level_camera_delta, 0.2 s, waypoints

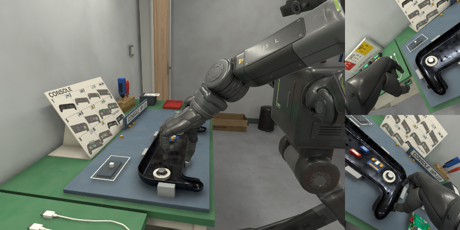R 99 342 978, 0 100 0, -100 0 8, 37, tips 15 11 125, 15 83 126, 6 44 74, -10 40 66, -22 39 60. L 13 261 453, 0 100 0, 98 0 -18, 25, tips 15 -19 125, 15 -74 126, 7 -44 74, -10 -40 66, -21 -39 60. Base. Camera 428, 0 32 95, 100 -1 0

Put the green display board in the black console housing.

R523498551500504500499t500500500i500501500m500500500r500500500l500500500 L500500500500500500501t500500500i500499500m500500500r500500499l500500500 B500500500
